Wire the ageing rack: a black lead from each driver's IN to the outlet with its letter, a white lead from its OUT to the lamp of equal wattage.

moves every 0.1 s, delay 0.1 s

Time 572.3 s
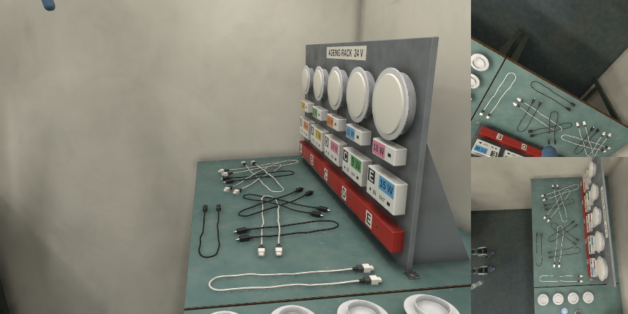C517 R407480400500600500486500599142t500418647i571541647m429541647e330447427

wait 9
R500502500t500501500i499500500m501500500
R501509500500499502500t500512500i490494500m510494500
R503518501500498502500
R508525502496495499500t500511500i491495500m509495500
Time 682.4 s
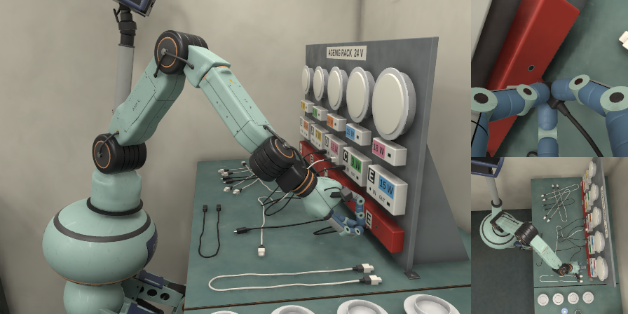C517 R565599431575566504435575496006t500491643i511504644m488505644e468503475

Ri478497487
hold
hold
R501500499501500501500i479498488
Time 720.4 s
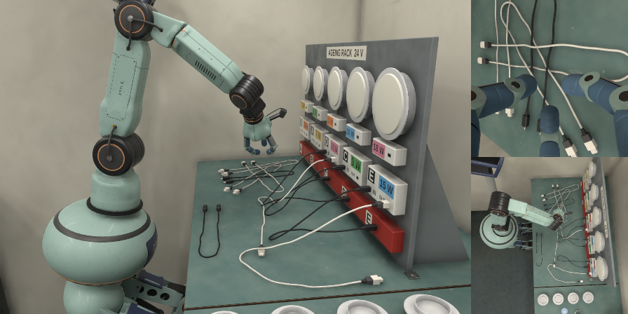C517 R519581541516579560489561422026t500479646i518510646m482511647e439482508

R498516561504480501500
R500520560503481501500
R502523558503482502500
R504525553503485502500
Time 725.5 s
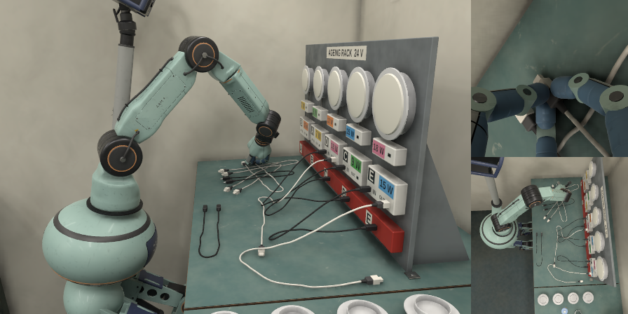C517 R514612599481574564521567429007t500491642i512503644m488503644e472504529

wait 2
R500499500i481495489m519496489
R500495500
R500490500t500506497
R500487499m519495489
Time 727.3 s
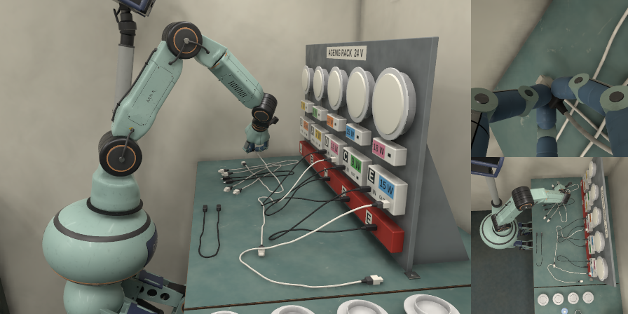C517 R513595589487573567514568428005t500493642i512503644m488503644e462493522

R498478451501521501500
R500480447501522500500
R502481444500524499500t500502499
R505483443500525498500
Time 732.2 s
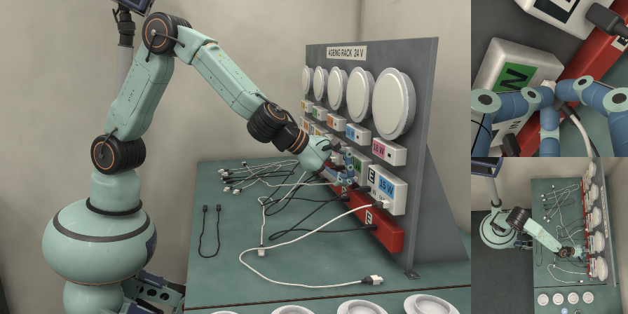C517 R568580460581559507442581494005t500496640i512507644m488507644e458491492

Rt500507495
hold
Rt500507495i474485481m526485480
R509500501t500508495i473485480m527485480
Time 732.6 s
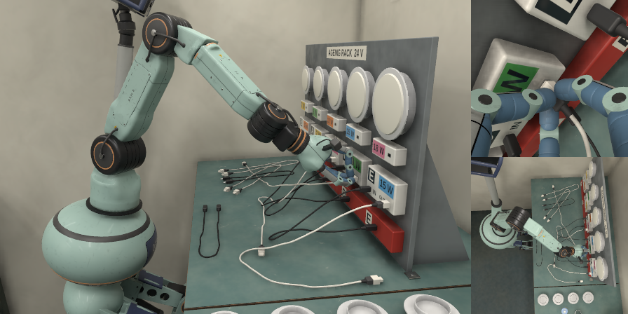C517 R569580460581558507442581494004t500497639i512506644m488506644e458491492

R507501501m527486480
R508501501
Rt500509494
hold
R508501501
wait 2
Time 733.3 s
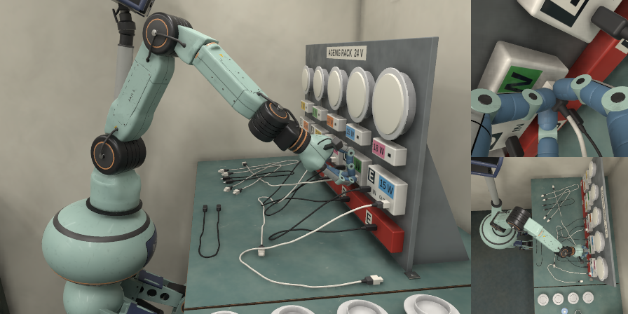C517 R569580460581558507442581494003t500497639i512505644m488505644e458491493

R506502501t500506496i475487482m525487482
R503502500t500505497i477488484m524488484
R501501500i478489485m523489485
R499501500t500505497i479490486m522490486
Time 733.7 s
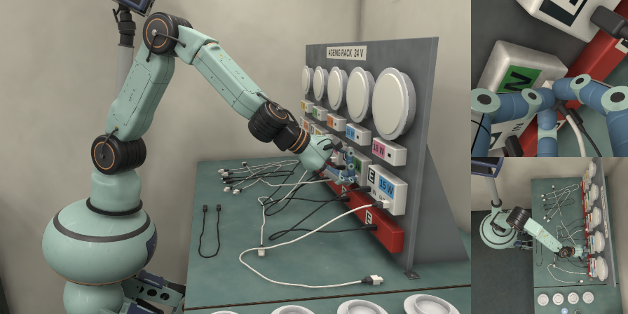C517 R569580460581558507442581494003t500496640i512504644m488504644e458491493

Ri479491487m521491487
R500500500i480492487
Ri480492488m520492488
Rt500505497
Rt500504498i485494492m515494492
Rt500501499i495498497m506498497
R500500500t500499500i501500500m499500500
Rt500497500i503502500m498502500
Rt500495501i504502500m496502500
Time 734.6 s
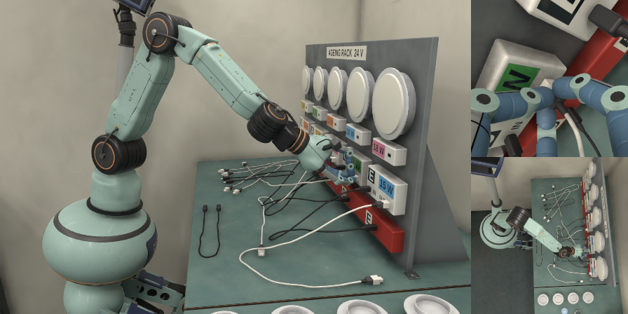C517 R569580460581558507442582494006t500495640i514504645m486504645e458491493

Rt500487504i506506501m494505501
Rt500486505m494506501
Rt500488505i504505502
Rt500493503m498503501
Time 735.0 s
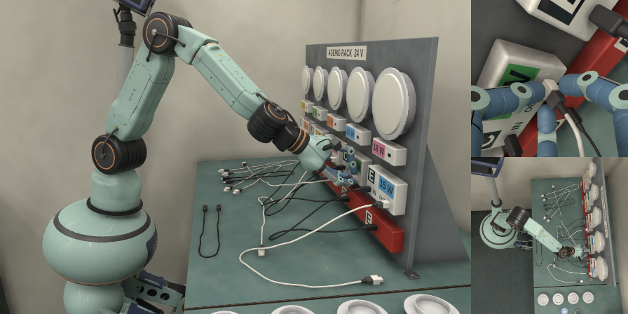C517 R569580460581558507442582494023t500484643i519510645m481509646e458491493

R499499500t500492503
R499498500t500491504m500501501
Rt500491503
Rt500491503
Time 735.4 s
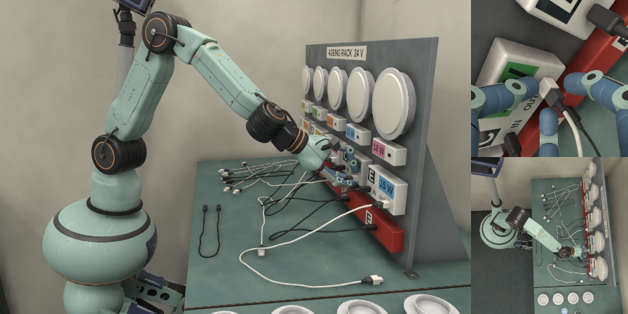C517 R568579460581558507442582494028t500480645i520511646m479511647e457491493

Rt500490503
hold
R500499500t500494503i499500500m501500500
R493497500500501500500t500502500i493497497m507496497
R484494500500502501500t500509496i486492493m515492493
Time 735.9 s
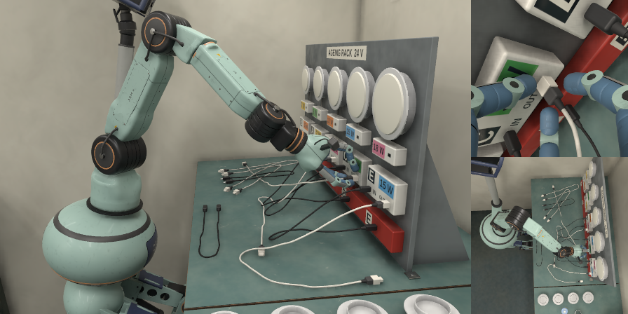C517 R567579460581558507442581494030t500477646i520511646m480512647e457491493

R473491499500503501500t500519491i479488488m522488487
R465489498500504501500t500513494i485491492m515491492
R456486497499505501500t500492504i510506506m490506506
R450483495499505501500
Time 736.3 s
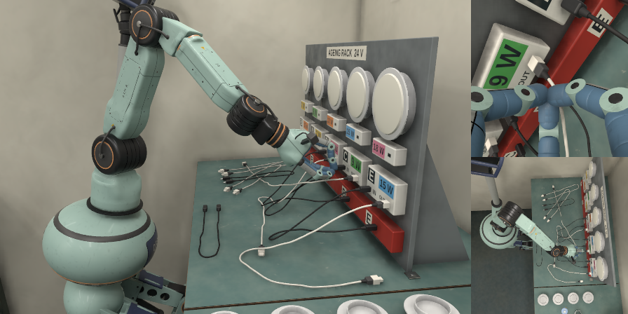C517 R554575458581559502441581497000t500490641i506502639m494502639e449486497

R448481489499505502500t500490505
R450482482498503503500
R461488468498500506500
R475498455499498509500
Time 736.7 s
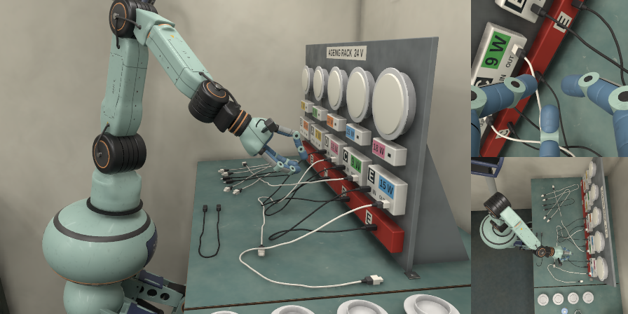C517 R531566449578562496438578497025t500479647i518510647m482511647e433480506

R493509447501496510500
R508518445502495509500
R518526447502496507500
R523529452501497505500
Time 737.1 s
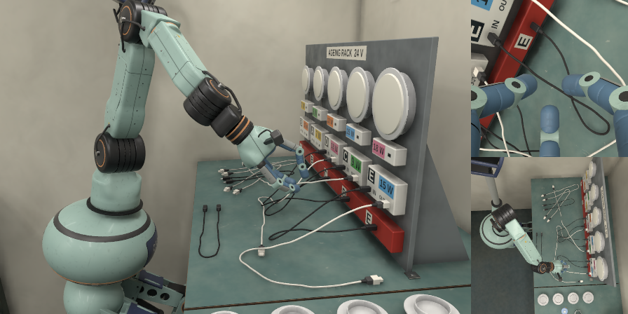C517 R533574426569572503428569495026t500479647i518511647m482511647e446486487

R525532456500498503500
R526534460
R527534465500500500500
R526534470
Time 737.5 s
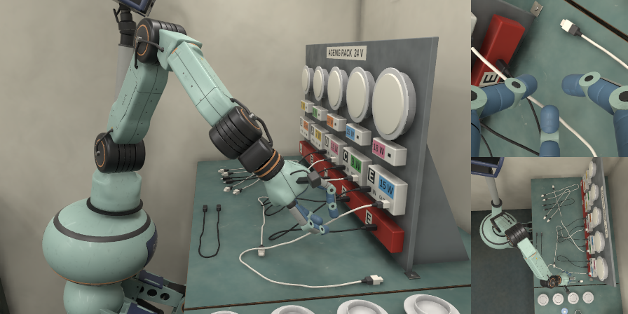C517 R544589408567574505426567493026t500479647i518511647m482511647e459500468

R522532478500499499500
R517527486
R513521492500499499500
R509515497
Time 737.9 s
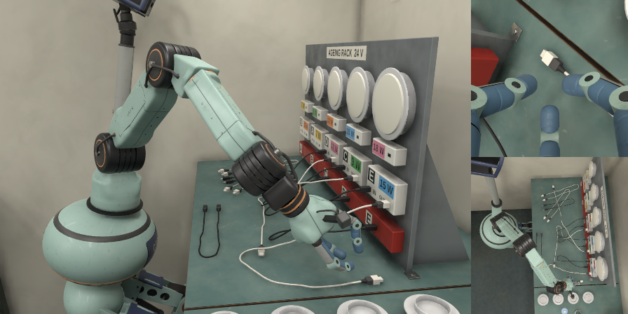C517 R551600401567574507426567492026t500479647i518511647m482511647e465510460

R504508499
R501502500
hold
hold
R506503500
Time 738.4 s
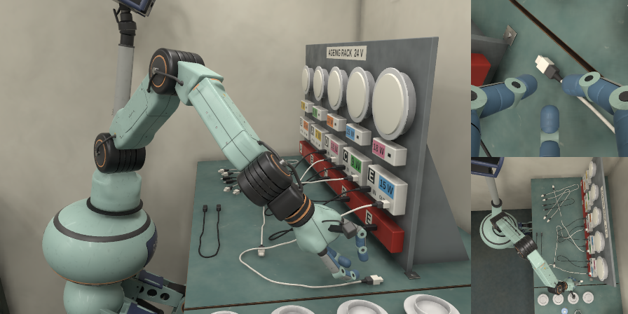C517 R553603401567574507427567492026t500479647i518511647m482511647e467513458

R511507500
R514509501
R515509501500499500500
R515508501
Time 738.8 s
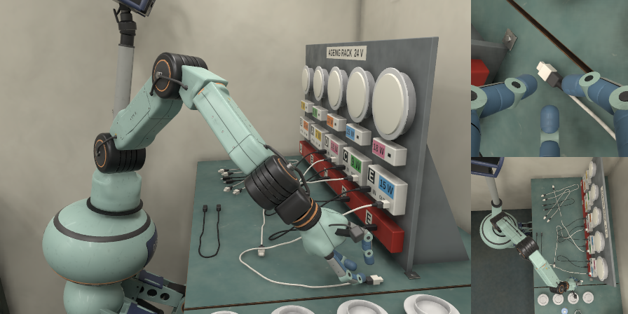C517 R558606402567574507426567492026t500479647i518511647m482511647e470517457

R513508501
R508507501
R504506500
R501505500
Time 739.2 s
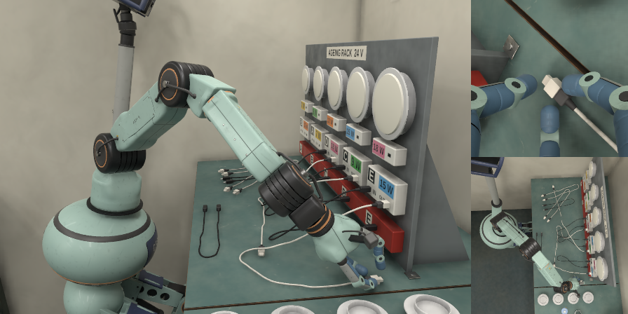C517 R562609402567574508426567492026t500479647i518511647m482511647e472520456

R500504500
R500503500
hold
hold
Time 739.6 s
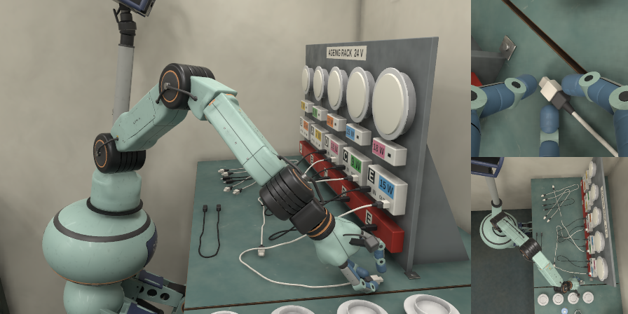C517 R563611402567574508427567491025t500479647i518510646m482510646e472521456

Rt500501500
Rt500505498i494497498m506497498
Rt500511495i487493493m513493493
Rt500516492i480489488m520489488
Rt500511495i486492492m514492492
R500501500t500506497i486494492m515494492
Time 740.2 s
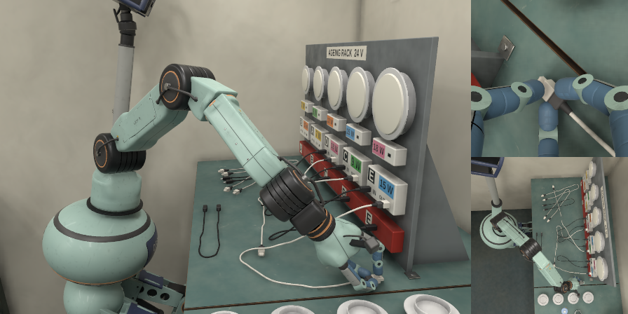C517 R563611402567574508427567491007t500491641i512504643m488503643e472521456

Rt500504498i484495491m517495491
R500502500
R500502500i483496491
R500503500t500503499
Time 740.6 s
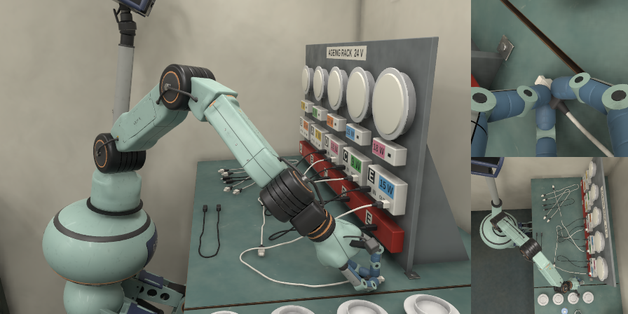C517 R563612402567574508427567491005t500493641i513503643m488503643e473522456

hold
R500502500m517496491
hold
Ri482496491
Ri482497491
